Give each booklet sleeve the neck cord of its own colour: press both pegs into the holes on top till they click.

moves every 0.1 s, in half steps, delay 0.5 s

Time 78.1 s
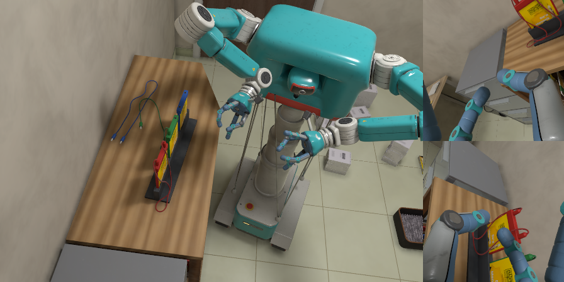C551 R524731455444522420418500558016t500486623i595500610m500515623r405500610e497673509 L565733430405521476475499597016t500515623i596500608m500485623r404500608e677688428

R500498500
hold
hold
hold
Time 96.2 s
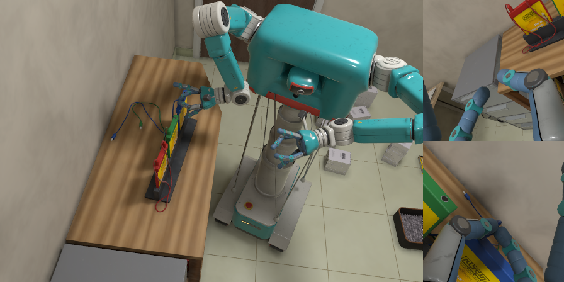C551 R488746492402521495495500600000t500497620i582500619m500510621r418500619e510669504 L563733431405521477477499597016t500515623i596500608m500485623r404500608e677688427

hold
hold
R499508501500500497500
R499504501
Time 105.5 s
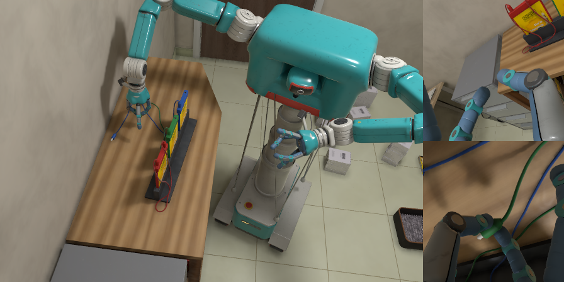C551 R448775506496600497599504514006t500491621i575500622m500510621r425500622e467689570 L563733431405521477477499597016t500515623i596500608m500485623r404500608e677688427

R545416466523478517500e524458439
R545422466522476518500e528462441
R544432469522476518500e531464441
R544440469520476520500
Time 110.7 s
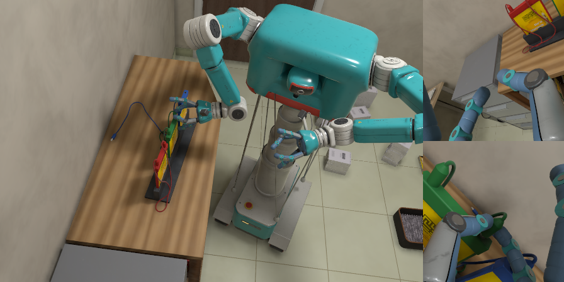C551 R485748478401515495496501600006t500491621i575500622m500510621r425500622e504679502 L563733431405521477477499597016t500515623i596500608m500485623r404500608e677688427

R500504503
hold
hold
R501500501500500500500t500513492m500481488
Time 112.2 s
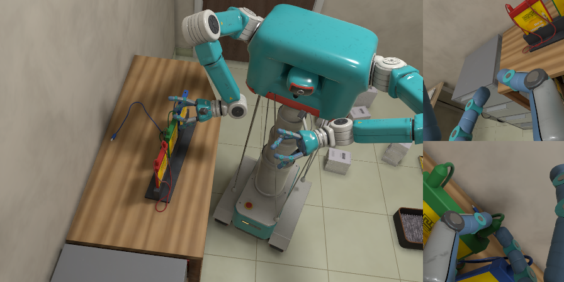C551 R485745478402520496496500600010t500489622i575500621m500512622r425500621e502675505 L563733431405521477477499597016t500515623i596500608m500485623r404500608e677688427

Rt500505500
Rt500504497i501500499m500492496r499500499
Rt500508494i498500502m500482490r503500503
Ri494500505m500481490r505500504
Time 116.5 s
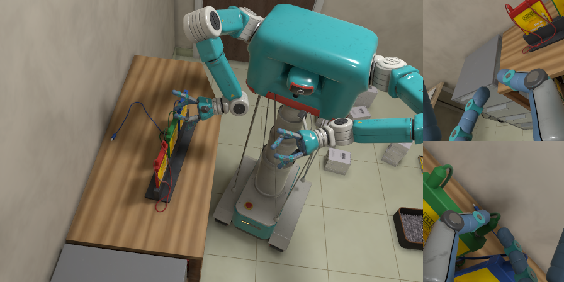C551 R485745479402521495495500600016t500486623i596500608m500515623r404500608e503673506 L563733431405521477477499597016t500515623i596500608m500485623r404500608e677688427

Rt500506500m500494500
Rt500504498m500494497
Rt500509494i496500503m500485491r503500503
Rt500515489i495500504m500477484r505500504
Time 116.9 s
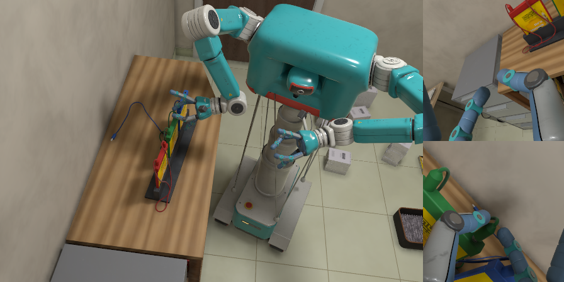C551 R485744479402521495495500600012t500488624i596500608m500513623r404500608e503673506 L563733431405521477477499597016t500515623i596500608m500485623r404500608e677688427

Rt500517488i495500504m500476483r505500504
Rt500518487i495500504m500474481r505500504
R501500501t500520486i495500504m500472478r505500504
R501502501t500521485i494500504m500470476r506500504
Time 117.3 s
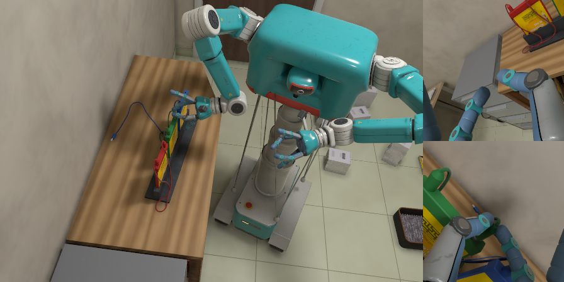C551 R485744479402521495495500600005t500491624i595500609m500510623r404500609e503673506 L563733431405521477477499597016t500515623i596500608m500485623r404500608e677688427

R501506501500500497500i494500504r506500504
R501512501500500494500i494500504r506500504
R501518501500500494500i494500503r506500503
R500524503502500493500i494500503r506500503
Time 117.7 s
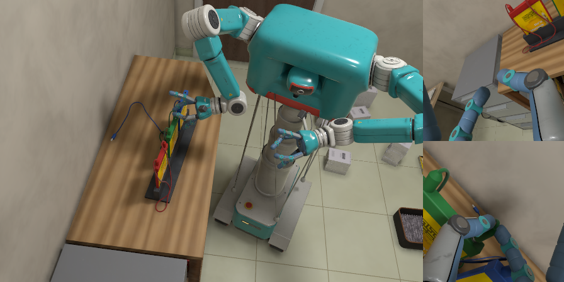C551 R485744479402521495495500600002t500493622i590500613m500509622r410500613e503673506 L563733431405521477477499597016t500515623i596500608m500485623r404500608e677688427

R500528503502500493500i494500503r505500503
R500524503502500493500r505500502
hold
hold
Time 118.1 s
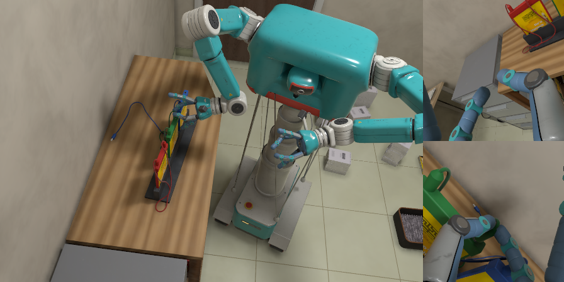C551 R485745478403522495495501600002t500493622i583500618m500509622r417500618e502674506 L563733431405521477477499597016t500515623i596500608m500485623r404500608e677688427

hold
hold
R498512504503500497500
R500502503503500500500
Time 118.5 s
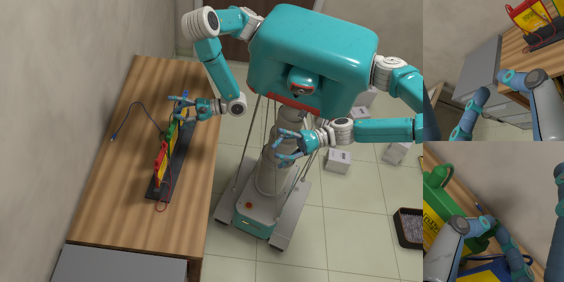C551 R485746478403523495495501600002t500493622i577500621m500509622r424500622e502675505 L564733431405521477477500597016t500515623i596500608m500485623r404500608e677688427

R500500503
R500502503500500500500
hold
R500502503
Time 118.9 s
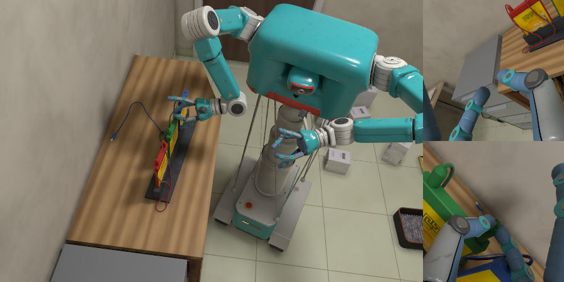C551 R485746478403523495495501600002t500493622i577500621m500509622r425500622e502674506 L564733431405521477477499597016t500515623i596500608m500485623r404500608e677688427

hold
Ri499500501
R501500501t500515489i503500498m500477483r495500498
R501498501t500503496i512500493m500492494r490500495
Rt500493500i517500490m500504500r485500491
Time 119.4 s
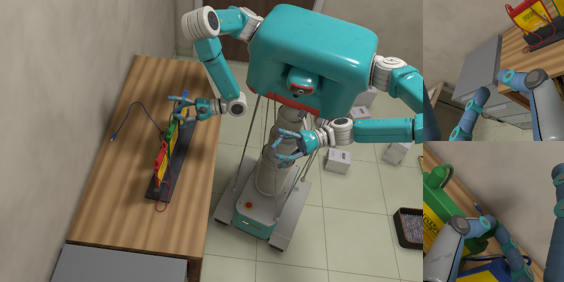C551 R485746478403522495495500600001t500494622i577500621m500508622r425500622e502674505 L563733431405521477477499597016t500515623i596500608m500485623r404500608e677688427

R504498502t500492501i512500492m500507501
R518490503t500493502i509500493m500508502r490500493
R535478504i506500495
R540460502t500499501m500502501r495500496e538464501
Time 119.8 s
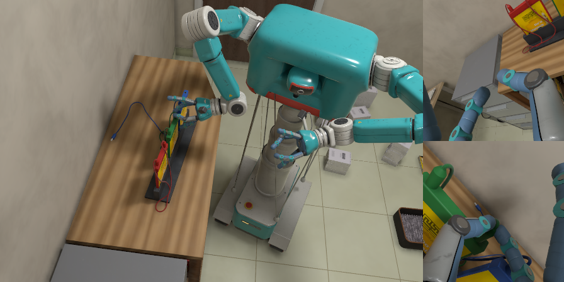C551 R485746478403523495495500600002t500493622i580500619m500508622r420500620e502674505 L563733431405521477477499597016t500515623i596500608m500485623r404500608e677688427

R534444502m500499500r496500497e543446513
R521438503t500501500e526448523
R510446502
R504466502
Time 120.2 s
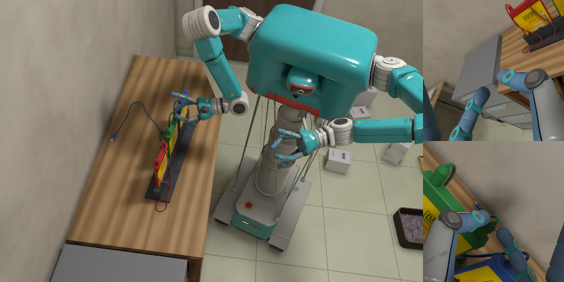C551 R489744479403523495495500600017t500485623i594500610m500515623r407500611e504673505 L563733431405521477477499597016t500515623i596500608m500485623r404500608e677688427

hold
hold
hold
hold
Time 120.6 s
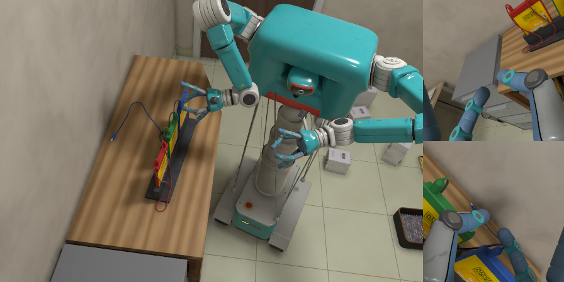C551 R494732479403523495495500600016t500485623i596500608m500515623r403500608e510662509 L563733431405521477477499597016t500515623i596500608m500485623r404500608e677688427

R500490500 L501490501
R500476500e484492503 L501476501e500478503
R500460503e474482504 L500460503e500460503
R500450503e476472506 L500448503e500452503
R501450501e480470504 L501450501e500452503
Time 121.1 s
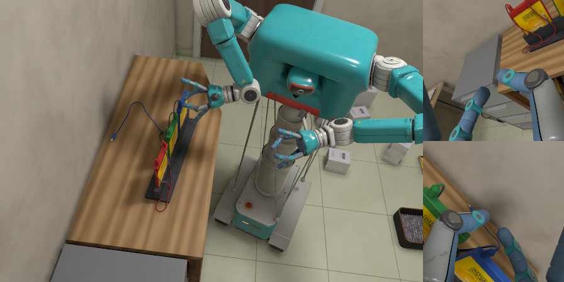C551 R494731479403523495495500600016t500485623i596500608m500515623r403500608e510661510 L563733431405521477477499597016t500515623i596500608m500485623r404500608e677688427

R501456501e482474500 L501456501e499456501
R501464501e483478496 L500466503e496464498
R499478501e483490493 L501480501e497476497
Re486504496 L501492501
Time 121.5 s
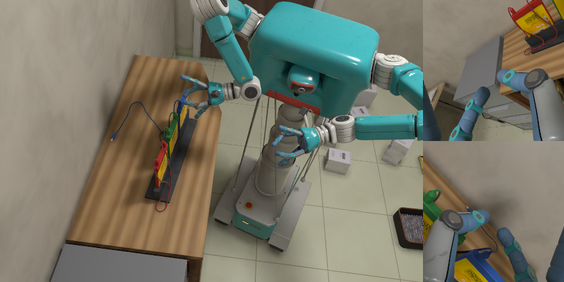C551 R494725479403523496495500600016t500485623i596500608m500515623r403500608e506657511 L563727431405521477477499597016t500515623i596500608m500485623r404500608e677680428

hold
hold
hold
hold
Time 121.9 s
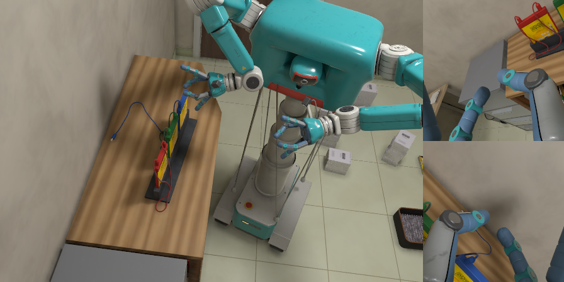C551 R494716479403523496495500600016t500485623i596500608m500515623r403500608e503652511 L563718431405521477477500597016t500515623i596500608m500485623r404500608e676672428

R496496504490504495500t500496500m500505500e501488507
R487496506481510490500e503478516
R480496510475516487500m500504500e506470522
R478496511471518485500e495474528
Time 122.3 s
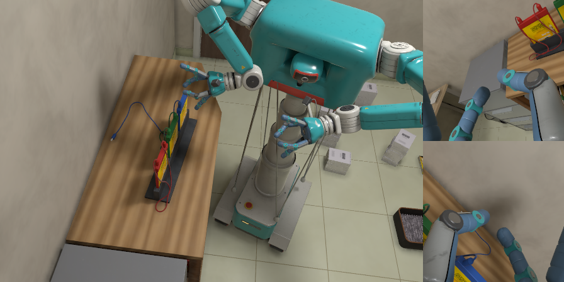C551 R494716479403523496496500600016t500485623i596500608m500515623r403500608e502653511 L563718431405521477477499597016t500515623i596500608m500485623r404500608e676672428

R477494510470518484500e478486533
R472496511470520484500
R471496512470520484500
R471498512471520485500
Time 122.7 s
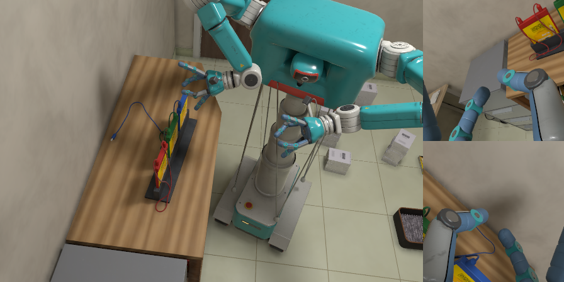C551 R492716480404527498501509600023t500482623i596500608m500518623r403500608e502649514 L563718431405521477477499597016t500515623i596500608m500485623r404500608e676672428

R468498512471520488500
R464500513471520488500
R459504515471520488500
R457508514471522488500e459520544
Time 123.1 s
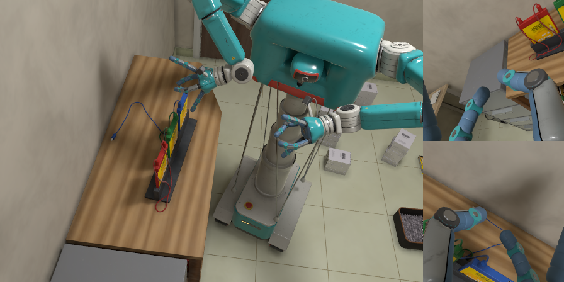C551 R486716482408539504517531594025t500481623i596500608m500519623r403500608e496647522 L563718431405521477477499597016t500515623i596500608m500485623r404500608e676672428

R452514515472522490500
R447520515471522491500
R442532513471524491500
R437544513472526493500
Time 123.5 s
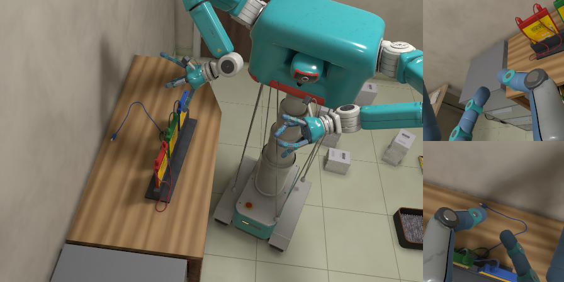C551 R478716484413550507534548581025t500481623i596500608m500519623r403500608e488649531 L563718431405521477477499597016t500515623i596500608m500485623r404500608e676672428

R436556512474526491500
R433566509474526491500e463554522
R434574507473526494500e467558514
R439578506473526494500
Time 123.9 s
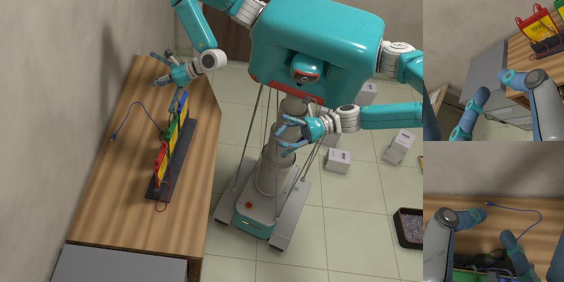C551 R466721487419558509550561561025t500481623i596500608m500519623r403500608e480654540 L563718431405521477477499597016t500515623i596500608m500485623r404500608e676672428

R445578504472526493500
R448576501472524493500
R450574501474524491500
R454568503472526490500
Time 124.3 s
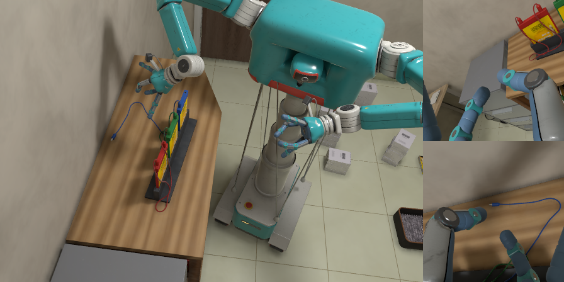C551 R452735489425566512565567537025t500481623i596500608m500519623r403500608e473665544 L563718431405521477477499597016t500515623i596500608m500485623r404500608e676672428

R459562502471526491500
R462556502474524491500
R469546501478520493500
R477532501482516495500
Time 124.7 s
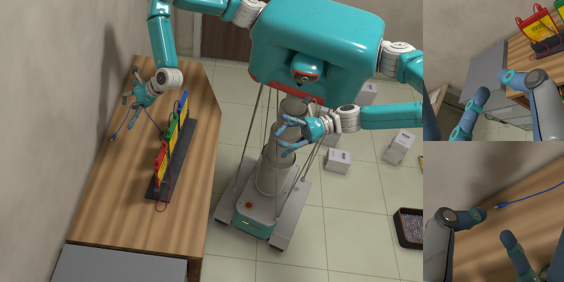C551 R439753489432572511573568509025t500481623i596500608m500519623r403500608e469675544 L563718431405521477477499597016t500515623i596500608m500485623r404500608e676672428

R489516502489508496500
hold
R501496501500500500500
R501496501
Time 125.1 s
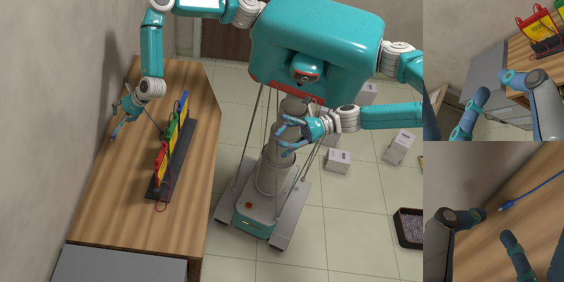C551 R430767489439579508577561482025t500481623i596500608m500519623r403500608e467683545 L563718431405521477477499597016t500515623i596500608m500485623r404500608e676672428

R500498503t500504500m500496500
R502504517501500492500t500504498i499500500m500496498r501500501
R502514533500502482500t500509496i496500503m500488495r502500502
R501520547497502473500t500502499i501500500m500497499r501500500
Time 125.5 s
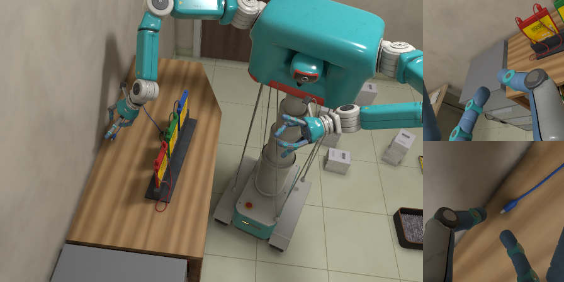C551 R428771489441581506577558474025t500481623i596500608m500519623r403500608e466685545 L563718431405521477477499597016t500515623i596500608m500485623r404500608e676672428

R499524557498502467500t500506498i500500501m500491496r502500501e493500543
R501528558498502467500t500497503i502500499m500503503r499500499e495502542
R501528555498502467500t500502500i499500501m500497499r498500498e495508537
R500530548499502472500t500497502i500500499m500505503r496500496
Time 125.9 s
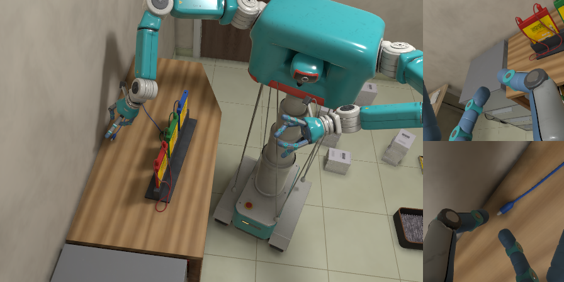C551 R428773493447585506581553474014t500486621i595500609m500514621r404500609e466685548 L563718431405521477477499597016t500515623i596500608m500485623r404500608e676672428

R501536537500500479500t500497501r497500497
R501542523501500489500t500497501i503500498r498500498
R501544510i502500498
R500538503i503500497r498500498
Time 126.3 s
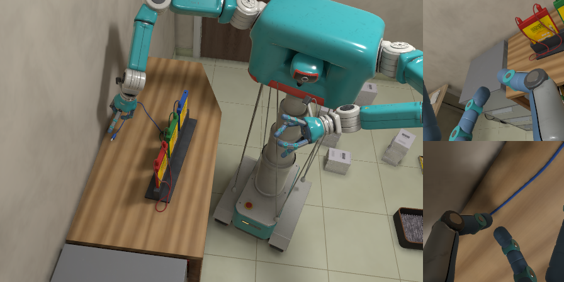C551 R429780505470595506591530472010t500488622i596500609m500511621r407500612e464686558 L563718431405521477477499597016t500515623i596500608m500485623r404500608e676672428

R501528501i501500499r496500496
R500512500
hold
hold
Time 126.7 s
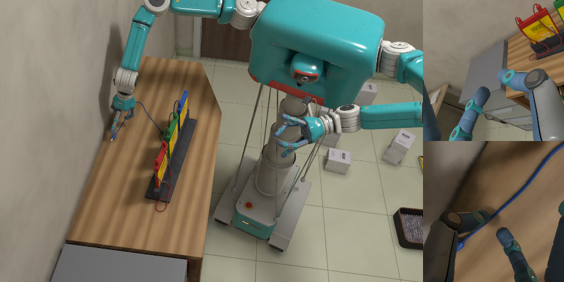C551 R429790510480598506594521472015t500486623i595500610m500514623r408500612e464691558 L563718431405521477477499597016t500515623i596500608m500485623r404500608e676672428

R501498501t500504500m500496500
Rt500505500
Rt500505500m500495500
R501498501t500505500m500495500
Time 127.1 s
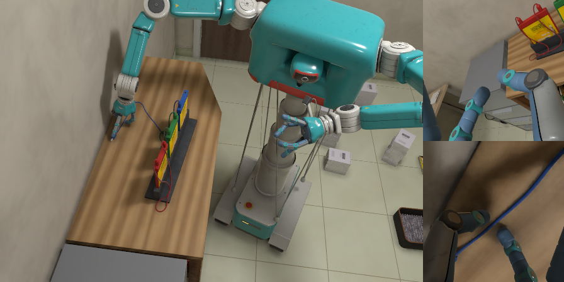C551 R429794510480598506594521472015t500485623i596500609m500514623r408500612e464693556 L563718431405521477477499597016t500515623i596500608m500485623r404500608e676672428

Rt500505500m500495500
Rt500505500m500495500
Rt500504500m500495500
Rt500504498m500493497r496500497
Rt500511493i496500504m500484490r498500499
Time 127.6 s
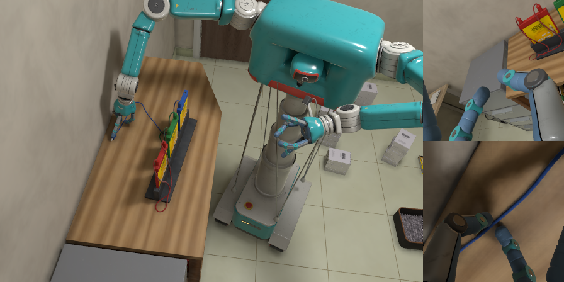C551 R429794510480598506594521472006t500491623i596500609m500510623r408500612e464693556 L563718431405521477477499597016t500515623i596500608m500485623r404500608e676672428

R500500500t500517489i495500504m500476483r502500501
Rt500517489i495500504m500475482r505500504
Ri495500504r506500504
R500498503i495500504r504500503
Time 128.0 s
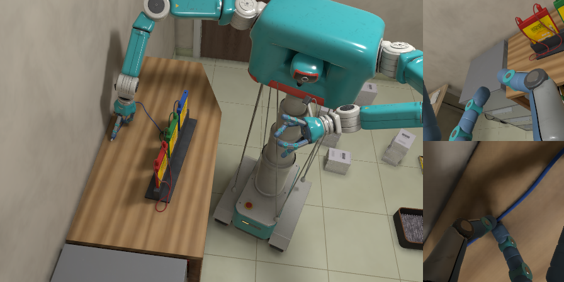C551 R429794510480598506594521472000t500495624i596500609m500506624r408500612e464693556 L563718431405521477477499597016t500515623i596500608m500485623r404500608e676672428

Rt500516489i494500504m500476482r504500502
Ri494500504
Ri495500503
Ri494500503r502500501
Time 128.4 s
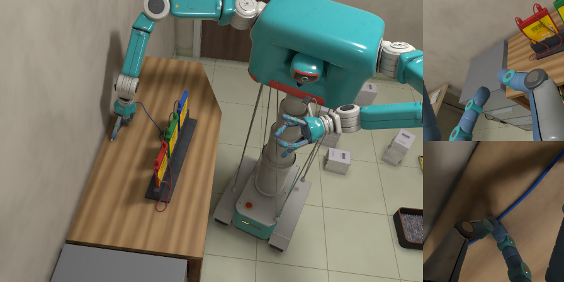C551 R429794510480598506594521472000t500497623i591500613m500504623r411500615e464694556 L563718431405521477477499597016t500515623i596500608m500485623r404500608e676672428

hold
R508500512i495500502
R517500525i495500502
R522500537
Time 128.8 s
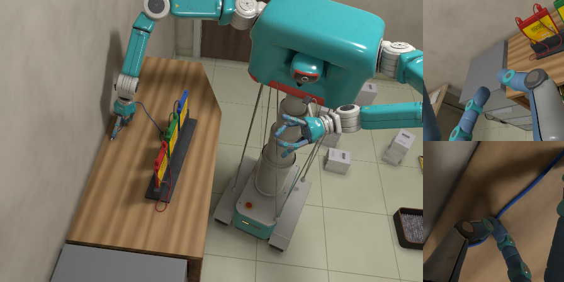C551 R429794510480598506594521472000t500497623i585500617m500505623r414500616e464693557 L563718431405521477477499597016t500515623i596500608m500485623r404500608e676672428

R526496541
R528496544r497500498
R528496544e502482533
R528498544e504480531
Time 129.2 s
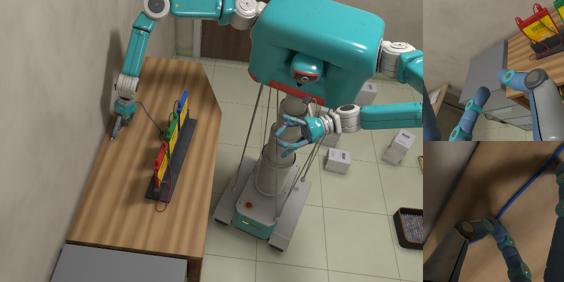C551 R430794511480598506594521472000t500497623i578500620m500505623r417500618e463693559 L563718431405521477477499597016t500515623i596500608m500485623r404500608e676672428

R528498544
R528498544
R526496541499502499500
R520482528t500512491i502500499m500480485r494500496
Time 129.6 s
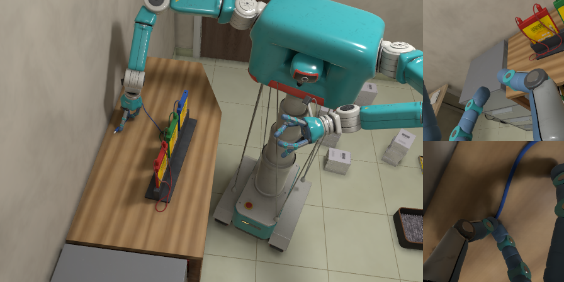C551 R436794521479598506594521472000t500497623i576500621m500505623r419500620e464689566 L563718431405521477477499597016t500515623i596500608m500485623r404500608e676672428

R509458510t500499497i509500496m500495494
R501446489493502504500t500486500i516500491m500511499r490500493
R496446471484508509500t500483501i514500491m500517501r486500489
R492454461477512513500i511500492r489500491
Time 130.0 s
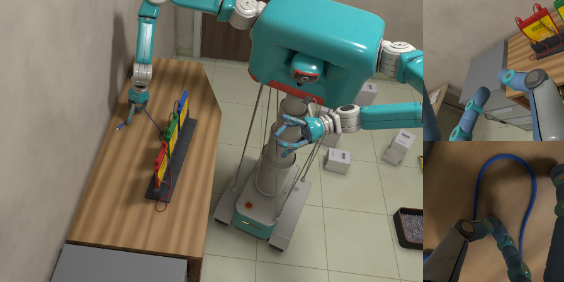C551 R442794531480598506594521472000t500497623i576500621m500505623r419500620e465686574 L563718431405521477477499597016t500515623i596500608m500485623r404500608e676672428

R491462454472514517500t500494501i507500494m500509502
R491470454474514515500t500499500r497500497
R492474461477510513500r497500497
R496484477484506509500
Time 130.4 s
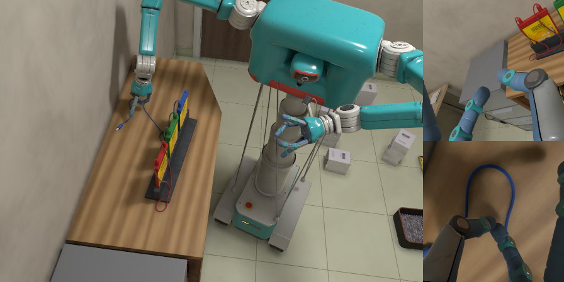C551 R442786530478597502593522469006t500489622i587500616m500508621r413500616e467682581 L563718431405521477477499597016t500515623i596500608m500485623r404500608e676672428

R501492492i501500499
Rt500501500m500499500
R500498500
hold
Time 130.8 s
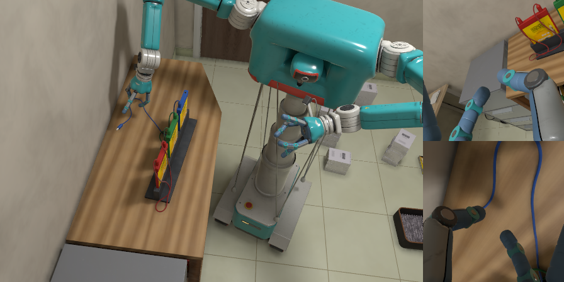C551 R440778520467593486586524456027t500479623i595500609m500520623r406500611e468681583 L563718431405521477477499597016t500515623i596500608m500485623r404500608e676672428

R498484507
R496460517
R493434525
R491418529
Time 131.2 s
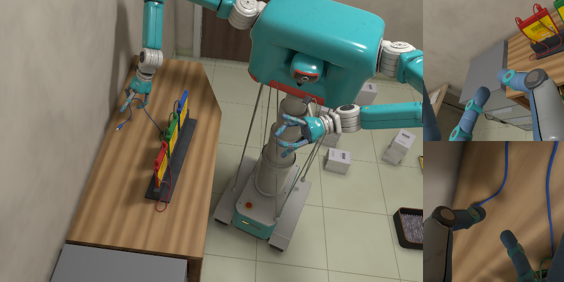C551 R440777518464591482585524453026t500480623i596500608m500520623r406500611e468681583 L563718431405521477477499597016t500515623i596500608m500485623r404500608e676672428

R491420529
R491432524499500501500
R495456515
R498482507
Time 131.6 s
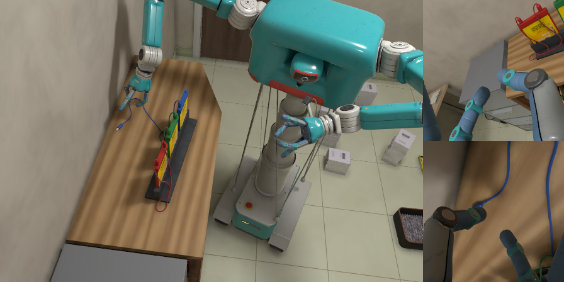C551 R439771520464592482585524453025t500481623i596500608m500519623r406500611e470679590 L563718431405521477477499597016t500515623i596500608m500485623r404500608e676672428

hold
hold
R499500499501500499500
R488506481503502492500
